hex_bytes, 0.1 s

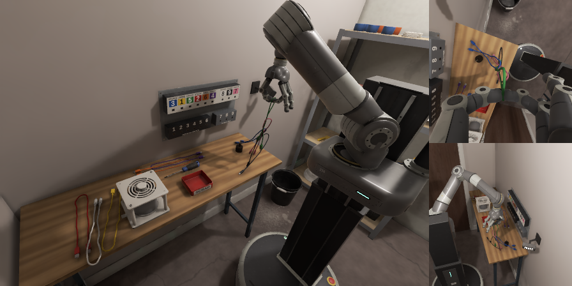R 314 374 980, -1 100 -6, 79 -3 -61, 0, tips 0 -8 155, 30 94 177, 0 13 157, -30 94 177. Base. Camera 1562, 4 55 84, 100 -7 0

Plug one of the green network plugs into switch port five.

7EA7F68027F980475DFF4800800800800800800800800800800800800800800800
